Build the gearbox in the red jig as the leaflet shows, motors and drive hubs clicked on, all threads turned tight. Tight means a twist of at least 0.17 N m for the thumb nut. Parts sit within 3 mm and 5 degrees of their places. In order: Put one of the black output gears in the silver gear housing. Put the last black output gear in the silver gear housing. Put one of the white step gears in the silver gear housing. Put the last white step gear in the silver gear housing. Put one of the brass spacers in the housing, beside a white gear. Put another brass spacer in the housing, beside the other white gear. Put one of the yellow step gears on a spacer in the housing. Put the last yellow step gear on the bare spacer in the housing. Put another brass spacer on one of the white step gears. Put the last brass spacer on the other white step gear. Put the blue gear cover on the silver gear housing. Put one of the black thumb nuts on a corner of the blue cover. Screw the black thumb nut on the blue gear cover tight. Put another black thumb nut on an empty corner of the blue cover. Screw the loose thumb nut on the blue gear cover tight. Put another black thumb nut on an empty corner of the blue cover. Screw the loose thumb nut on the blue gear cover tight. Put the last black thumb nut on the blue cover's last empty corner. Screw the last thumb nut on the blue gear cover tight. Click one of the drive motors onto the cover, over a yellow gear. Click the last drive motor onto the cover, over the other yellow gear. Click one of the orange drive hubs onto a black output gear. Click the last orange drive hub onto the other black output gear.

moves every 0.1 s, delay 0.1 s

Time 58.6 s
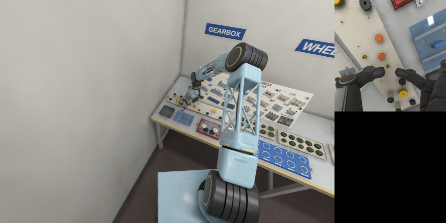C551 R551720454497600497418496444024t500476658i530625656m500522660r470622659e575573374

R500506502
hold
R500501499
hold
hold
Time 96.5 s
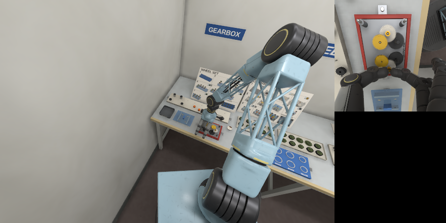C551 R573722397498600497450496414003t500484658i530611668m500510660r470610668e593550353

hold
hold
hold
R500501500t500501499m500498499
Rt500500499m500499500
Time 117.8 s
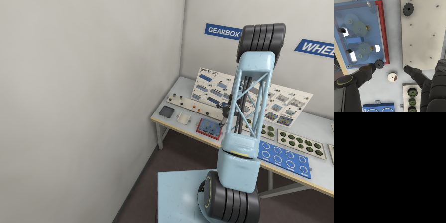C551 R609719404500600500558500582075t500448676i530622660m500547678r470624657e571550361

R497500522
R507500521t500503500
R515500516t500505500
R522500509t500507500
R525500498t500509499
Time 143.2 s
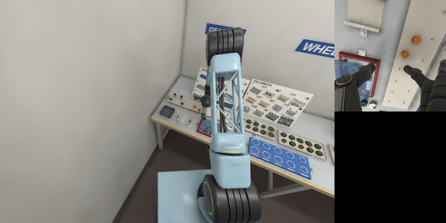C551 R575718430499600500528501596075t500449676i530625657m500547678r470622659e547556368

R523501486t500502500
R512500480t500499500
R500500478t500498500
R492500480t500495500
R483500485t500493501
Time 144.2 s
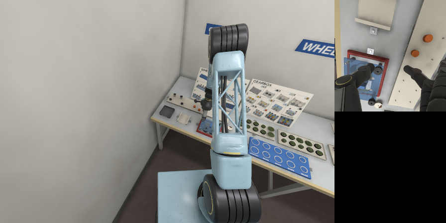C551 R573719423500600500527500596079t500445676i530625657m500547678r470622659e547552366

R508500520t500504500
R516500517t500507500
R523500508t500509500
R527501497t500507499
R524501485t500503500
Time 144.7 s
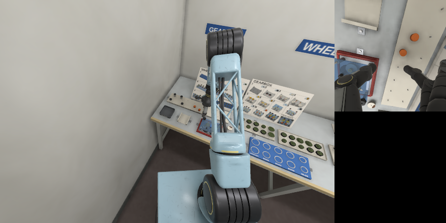C551 R578718430500600499528501596072t500452676i530625657m500547678r470622659e547556369

R512500480
R500500478t500498500
R491500480t500496500
R483500483t500493501
R477500487t500491501
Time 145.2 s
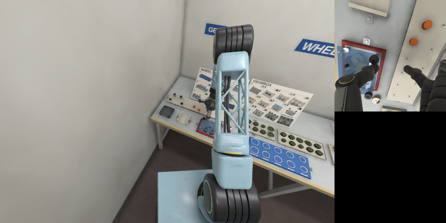C551 R581719421500600500527500596067t500457675i530625657m500547678r470622659e551553366

R480500494t500493501
R490500499t500496500
R500500499t500499500
Rt500501500
Rt500502500
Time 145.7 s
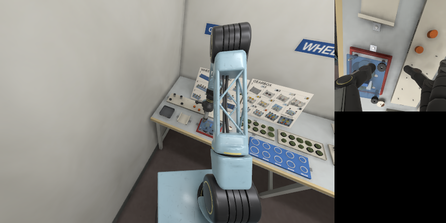C551 R575719418500600500527500596076t500448676i530625657m500547678r470622659e548551365

hold
R497500505
R491499513
R489500520
R494500524t500502500
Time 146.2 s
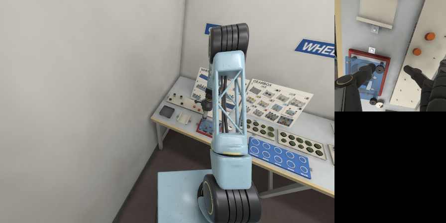C551 R573718421499600500527500596075t500449676i530625657m500547678r470622659e547552366

R504500522
R514500519t500505499
R521500511
R525501501t500505499
R524501489
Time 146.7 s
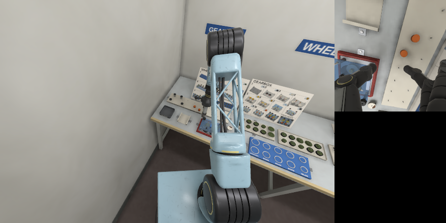C551 R577718430499600500528501596071t500453675i530625657m500547678r470623659e547556369

R516500482t500499501
R505500479t500497501
R495500477
R486500481t500492501
R477501488t500489501
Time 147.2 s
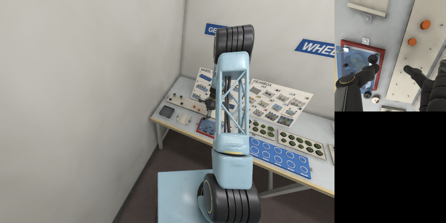C551 R581718422500600500527500596065t500459675i530625657m500547678r470623659e552553366

R473502499t500487501
R471503510t500487501
R481503520t500494501
R492501524e486511507
R500500519t500503500e492509506
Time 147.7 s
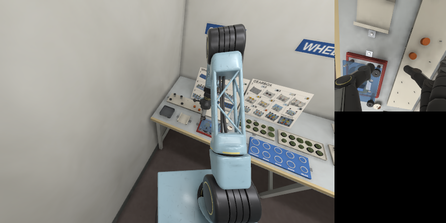C551 R571718425500600500527501596079t500445676i530625657m500547678r470623659e546553366

R500500511t500505500e497505503
Rt500506500e501500501
hold
hold
R500496500t500502498m500496495r500502498
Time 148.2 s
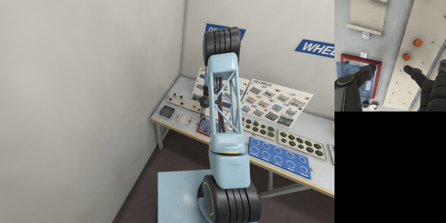C551 R571719429500600500527500596074t500450676i530625657m500547678r470623659e544556368

R501491498t500505493m500495493
R502491491t500505493m500495492
R503494482t500505493m500496493
R504498474t500505492m500496492
R504501470t500504493m500496493
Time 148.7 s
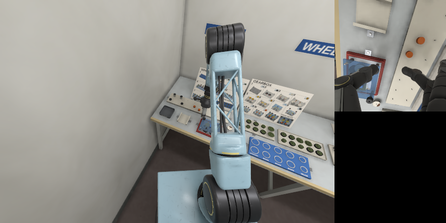C551 R572716424500600500527500596060t500457669i530625657m500540669r470622660e544552366

R503505473m500496493
R503508479501499499500t500502496m500495495
R502510487501496499500t500501496m500495497
R500510494501490500500t500502496m500496499
R500510498500481500500t500502497m500495500
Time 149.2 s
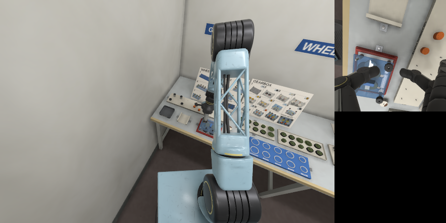C551 R574719413500600502523498597047t500462660i530625657m500532660r470622660e548548363

R501508499501472500500t500503499m500495500
R499506499501464500500t500504500m500495500
R499505499501460501500m500495500
R500504500501459501500t500503500m500495500
R500503500501459501500t500504500m500495500
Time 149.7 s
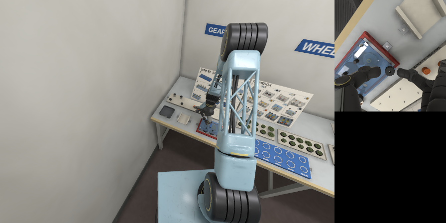C551 R573723413499600503466497594036t500466658i530625657m500526660r470622660e558550363

R500501500500461501500t500506500m500495500
R500501500500464500500m500495500
R500500500500471500500t500505500m500495500
R499500499500479500500t500504500m500495500
R500500499500489500500t500504500m500501500
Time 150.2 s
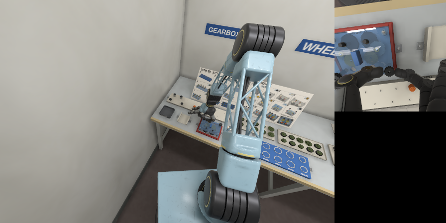C551 R573723413497600502417497556024t500472658i530625657m500519660r470622660e570550362

Rt500505500m500501500
Rt500500499m500498499
Rt500504497i500498502m500488495r500501499
Rt500509494i500495505m500479489r500497502
Rt500514493i500492507m500475485r500494505
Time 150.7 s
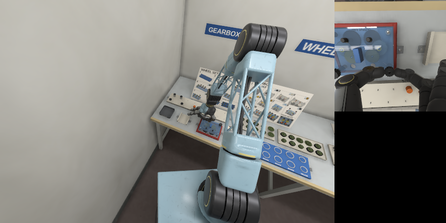C551 R573723413497600502414497551020t500475657i530624658m500518660r470621660e571550362

Ri500492507r500492506
Rt500515493i500492506m500476486r500494504
Ri500492506r500496503
R500499500500501501500i500493505r500499501
R500499500500506501500i500493505
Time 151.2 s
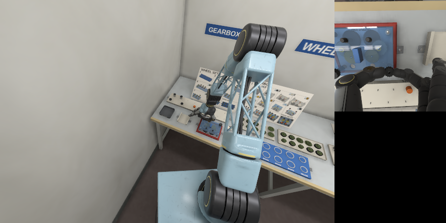C551 R573723413497600502414497551017t500476657i530612667m500517660r470607671e571551362

R500499500500512500500
R500499500500522499500
R500500500500530500500t500514493i500500499r500499500
R500500500500534500500e479499503
R500499500500535500500
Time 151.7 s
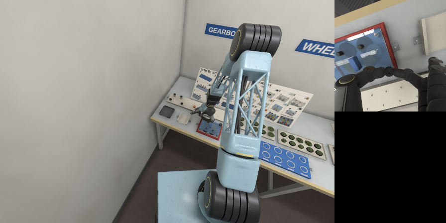C551 R573723413498600502436497577017t500476657i530606671m500517660r470607671e567550362

R500499500500535499500i500495503m500475485r500495503
R500500500500532500500i500492505r500493504
R500500499500521500500
hold
Rt500513494i500499500r500497501
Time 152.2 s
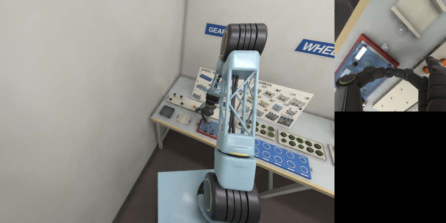C551 R573723413499600503480497598016t500477657i530600675m500517660r470601674e558550364

hold
Rt500510496m500481489
R503500500501498500500t500503499m500493497r500501500
Rt500499500m500499500r500502499
R503500500500498500500i500500501m500500499
R502500500500498500500m500500499
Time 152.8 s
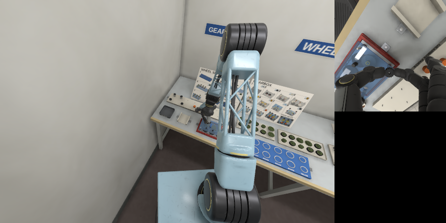C551 R573723413499600503479496598018t500477657i530599674m500518661r470600674e558550364

R502500500500493500500t500499500
R502500500500486500500t500497500m500501500
R501501500500472500500t500493500i500508495m500506499r500508496
R500501500500459500500t500492501i500515490m500508499r500515491
R500500500500453501500t500495501m500506499r500516489
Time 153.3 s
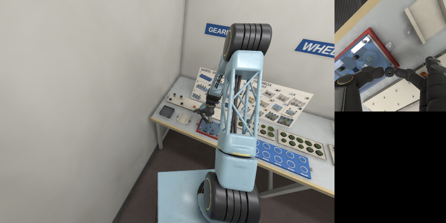C551 R573723413499600503452497588027t500472657i530603673m500522660r470604672e561550363

R500499500500455501500t500500501i500512492m500502500r500513490
R500500500500471501500t500503500i500512491r500511491
R500500500t500503500i500510492r500508493
R500500500500499500500i500507494r500506496
hold
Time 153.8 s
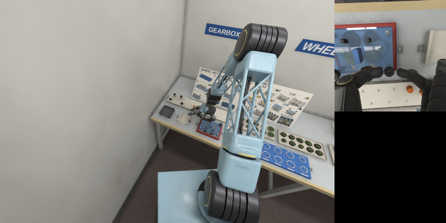C551 R573723413497600501415497553032t500471657i530622659m500526660r470622659e571550362

Ri500502498m500498500
R501500500501499500500t500504500m500495500
R501500500501498500500
R501500500500498500500t500504500m500495500
Rt500504500m500495500
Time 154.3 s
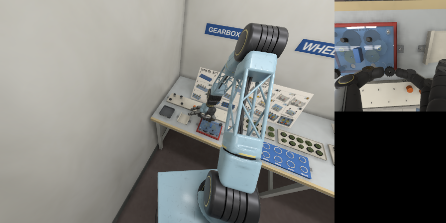C551 R573723413497600502414496551024t500474658i530623659m500522660r470624657e571550361

R500500500m500495500
Rt500501499i500502498m500496498
Rt500506496i500499501m500488493r500494505
Rt500511493i500495504m500480487r500493506
Rt500513493i500492507m500478487r500493506
R500499500500501500500t500514493i500491507m500477487r500492506
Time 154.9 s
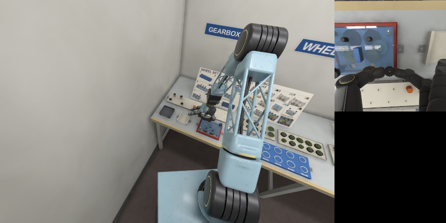C551 R574723413497600502414497551019t500477657i530621661m500518659r470621660e572550361

R500499500500506500500i500492506m500477488r500492506
R500499500500513500500i500492505r500492506
R500499500500523500500i500494504r500492505
R501499500500532500500t500514493i500494504r500492505
R501500500500537500500i500493504r500492505
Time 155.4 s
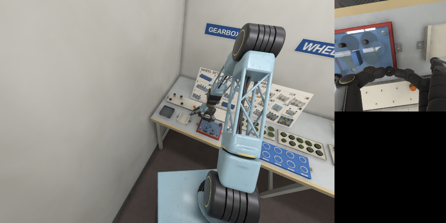C551 R573723413497600502424497565018t500477657i530608670m500518660r470610669e569550362

R500501499500535500500i500495503r500492504e476500504
R500501499500522499500
R500501499500509499500i500498501r500496502
Rr500495502
hold
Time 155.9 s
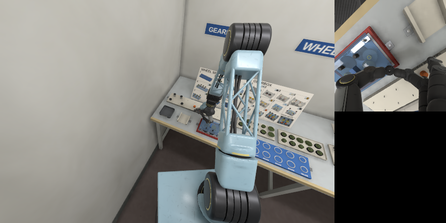C551 R574722413499600503460497592017t500477657i530602673m500518660r470599674e561550363

R500502499500501500500i500498501m500477486
R500502499500505500500
R500501499500511500500
R500501500500516500500
R500502500500517500500
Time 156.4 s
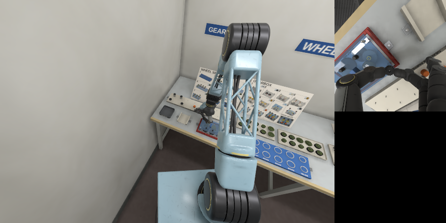C551 R574722413499600503466497594017t500477657i530600675m500518659r470595676e559550363

R500502500500512500500
hold
hold
R500502500500500500500t500511495i500499500m500482491
R500502499500499500500t500504498m500493497
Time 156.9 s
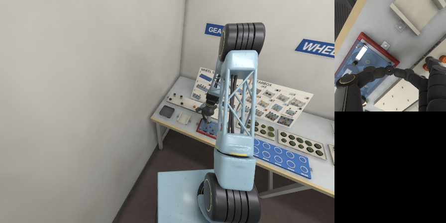C551 R574722413500600503481497598017t500477657i530600675m500518659r470595676e556550364

R500502499500499500500t500499500i500501500m500499500
Ri500501500m500501500
Rt500498500
Rm500501500
R500501500t500496500m500502500
R500500500t500493501i500508495m500508500r500510495
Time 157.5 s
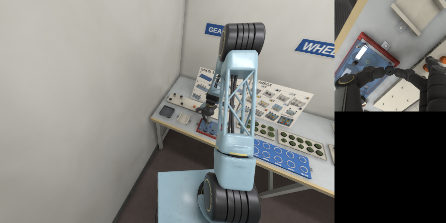C551 R574723413500600503480497598021t500475657i530600675m500520660r470595676e557550364

R500495500t500489501i500513492m500512500r500519489
R499489501500499500500t500493501i500514491m500510500r500520488
R496487505500496500500t500497500i500514490m500505500r500519487
R491489510500491500500i500511491r500513490
R481493521500483500500i500510492m500499500r500509493
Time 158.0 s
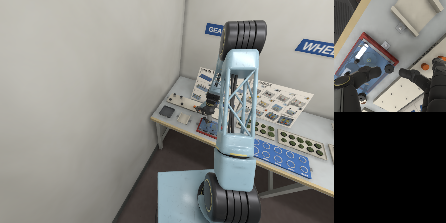C551 R573719414500600503478497598041t500467658i530614666m500531660r470615664e556548362

R472496531500475500500i500507494
R463499540500468500500
R459500546500463500500r500501499
R457501549500460501500i500503498
R456500550500460501500
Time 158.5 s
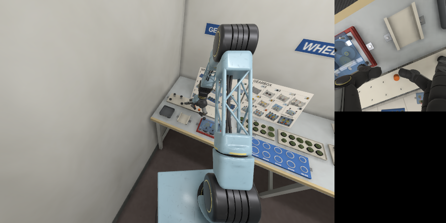C551 R558717430499600503436497577040t500467657i530622660m500530660r470624657e552552366

R457500549500461501500i500502498
R457501547501462501500i500501499
R463503541501467501500
R470506533501473500500
R480509522501482500500
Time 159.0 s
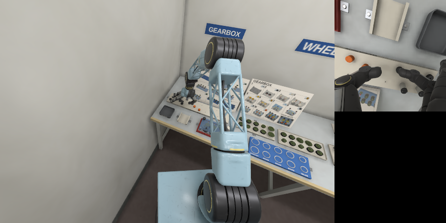C551 R537718454497600500402497519040t500467657i530625657m500530660r470625657e550566375

R488512512501490501500
R496510505501496501500
R500506502
hold
R500501499
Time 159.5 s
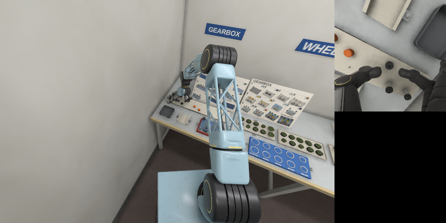C551 R531722461496600500400496501040t500467657i530625657m500530660r470625657e549574379

hold
hold
R500505500t500502500m500498500
R500511500t500505500m500495500
R500515501
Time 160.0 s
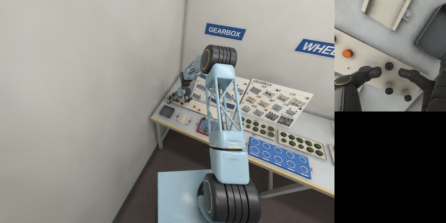C551 R531724461496600500400496501039t500468657i530625657m500529660r470625657e549574379

R500514501t500504500m500495500
R500511500t500503500m500495500
R500507500t500503500m500495500
R500503500t500503500m500495500
Rt500503500m500495500
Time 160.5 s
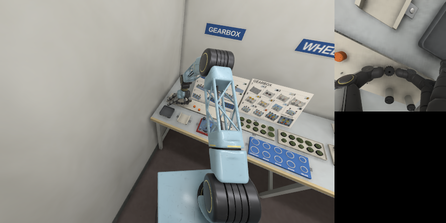C551 R531729461496600500400496501027t500473658i530625657m500523660r470625657e549579381

Rt500504500m500495500
Rt500501500m500500501
Rt500500499i500498502m500498499r500498502
R500499500t500500499i500493506r500495505
R500494500t500502499m500495498r500493506
R501487499i500493506r500492506
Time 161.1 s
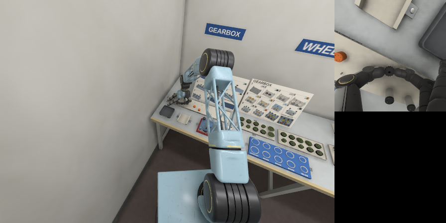C551 R531729461496600500400496501022t500474658i530623659m500519660r470623658e549579381

R502476496500497499500i500494505m500497499r500495504
R504469491500493500500i500495504m500497499r500495504
R509471481500484500500i500498501r500495504
R516480469499476500500r500496503
R520490459499468500500i500499500r500499501
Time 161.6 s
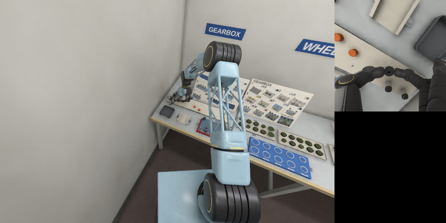C551 R533718457497600501401497490021t500475658i530614666m500518660r470614666e552569376

R522496453499463500500i500497502e529475483
R524499450499461500500e530478482
R524500450499460501500i500497502r500502498e532480482
R524501450499460501500e533483481
R524499450499461500500e532483480
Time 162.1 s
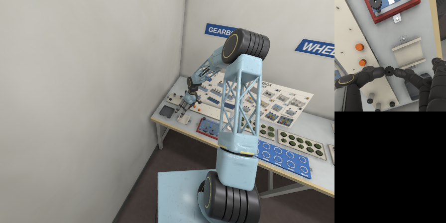C551 R544716434498600498427497432021t500475658i530611667m500518660r470613667e567556367

R524500449499461500500r500498501e530485480
R523499450499461500500r500496503e529485479
R523500450499461501500e528487479
R523500452500463501500e526488479
R520501458500467500500e522490482
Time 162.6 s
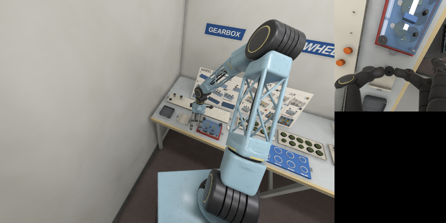C551 R556716408500600497489497401021t500475658i530610668m500518660r470612667e581548356

R516502465499473500500e522495486
R511504476499481500500e520501491
R507505485499489500500e516504496
R503506493499495500500
R501505498
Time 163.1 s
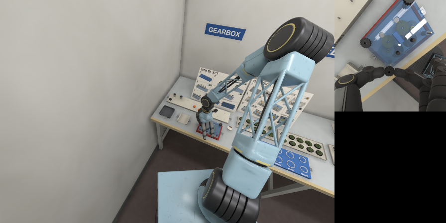C551 R564717392501600497532497405021t500475658i530610668m500518660r470611668e591546350

hold
hold
hold
R499503501
R499506501
